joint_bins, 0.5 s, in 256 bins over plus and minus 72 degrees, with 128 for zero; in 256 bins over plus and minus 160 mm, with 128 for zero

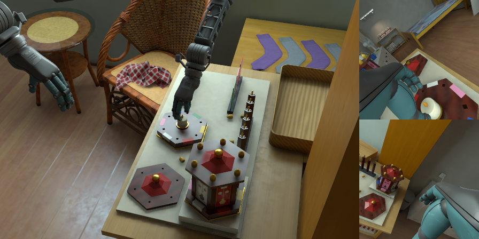R joints 26 68 -10 116 78 -77 1, 501 -345 487, 1 -1 -100, 87 50 0, 96, tips 15 -12 123, 21 106 124, 4 106 125, -13 107 122. L joints 37 53 -83 104 47 -24 0, 402 128 114, 5 -5 -100, -50 86 -7, 55, tips 15 -12 125, 24 -81 126, 6 -82 126, -10 -40 66. Torso joints 551. Base. Camera 1364 -538 1165, -60 41 -68, 57 82 -1

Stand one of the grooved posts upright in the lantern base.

128 128 128 128 128 128 128 255 128 128 128 128 128 128 128 128 128 128 128 128 135 142 128 135 142 129 123 56 128 115 128 128 143 128 128 142 128 128 128 128 128 128 128 128
